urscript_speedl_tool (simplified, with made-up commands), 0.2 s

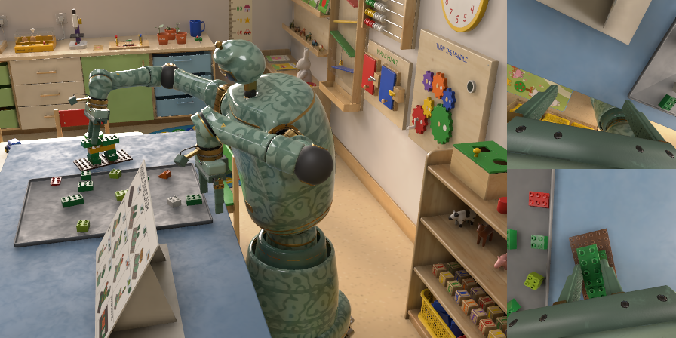R -578 800 1942, -21 97 -14, -53 1 85, 31. L -113 729 1361, 0 100 0, -39 0 92, 110. Base. Camera 893, 0 43 90, 100 0 0

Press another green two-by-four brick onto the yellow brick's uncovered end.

right: speedl(in_tool([-0.007, 0.003, 0.013, 0.00, 0.00, 0.00]), a=5)
right: rq_move(207)
left: speedl(in_tool([0.000, 0.000, 0.000, 0.00, 0.00, 0.00]), a=5)
left: rq_move(0)
set_base([0.000, 0.000, 0.00])
